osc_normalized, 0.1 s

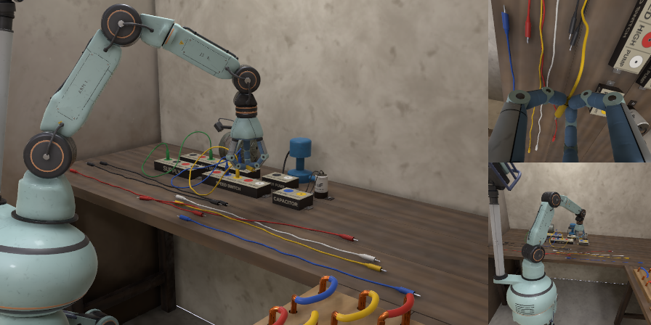R 379 -311 124, 0 -2 -100, 96 -28 0, 5, tips 0 -14 131, 5 4 130, -8 7 130. Base. Camera -760 -1315 560, 72 64 -26, 66 -75 -1

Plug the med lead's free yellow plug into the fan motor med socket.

[0.019, 0.141, 0.020, 0.044, -0.018, -0.007, 1.00, 0.000, 0.007, -0.003, 0.000, 0.000, 0.000, 0.000, 0.000, 0.000, 0.000, 0.000, 0.000]
